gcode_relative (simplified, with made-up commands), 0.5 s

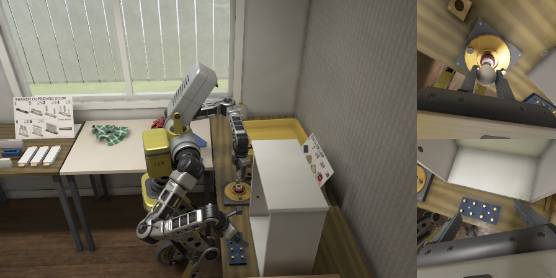R 187 -437 161, 55 15 -82, 26 -97 0, 110. L 335 -43 131, 1 0 -100, 17 -99 0, 37. Base. Camera -136 -1310 1231, 20 81 -55, 97 -24 -1

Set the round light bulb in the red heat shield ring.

T2 G91 G1 X-4.9 Y-6.3 Z-13.8 A0.3 B-0.2 C2.8 S34.8
